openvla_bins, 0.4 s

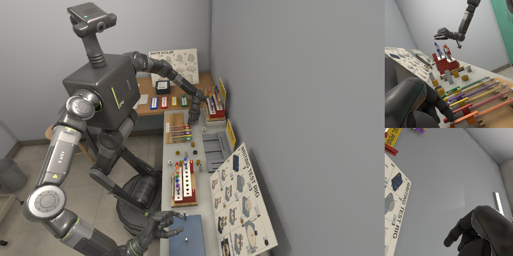R -42 323 679, 98 -12 -17, -5 -92 39, 9, tips 15 30 124, 16 64 125, 6 44 74, -10 41 66, -21 39 60. L -24 -33 1375, -27 95 16, -4 -18 98, 8, tips 15 -30 124, 15 -64 126, 7 -44 74, -10 -40 66, -22 -39 59. Base. Camera 928, -4 -74 -67

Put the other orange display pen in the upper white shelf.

128 128 128 128 128 128 25 128 128 128 128 128 128 128 128 128 128 128 128 128 128 128 127 133 129 128 128 128 22 128 128 128 128 128 128 128 128 128 128 128 128 128 128 128 128 128 128
